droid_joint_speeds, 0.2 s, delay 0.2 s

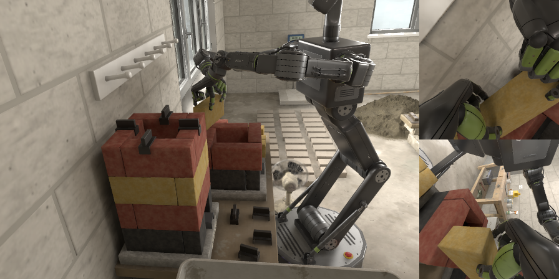R joints 73 42 -60 84 123 -81 -117, 509 -108 360, 39 53 -75, -80 60 1, 31, tips 15 16 124, 16 80 126, 7 45 62, -10 43 56, -22 42 51. L joints 105 18 -100 84 81 -56 33, 575 -19 363, 5 6 -100, -80 61 -1, 32, tips 15 -14 124, 15 -77 125, 6 -45 62, -10 -43 56, -22 -42 51. Torso joints 462. Base. Camera 778 1197 813, -16 -88 -44, -98 21 -7

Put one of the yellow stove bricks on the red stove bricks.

[0.06, -0.33, 0.03, -0.65, 0.08, -0.51, -0.66, 0.83, 0.000, 0.000, 0.000, 0.000, 0.000, 0.000, 0.000, 0.000, 0.000, 0.000, 0.000, 0.000, 0.000, 0.000, 0.000, 0.03, 0.09, -0.05, 0.18, -0.22, -0.12, 0.69, 0.82, 0.000, 0.000, 0.000, 0.000, 0.000, 0.000, 0.000, 0.000, 0.000, 0.000, 0.000, 0.000, 0.000, 0.000, 0.000, 0.000, 0.000, 0.000, 0.00]
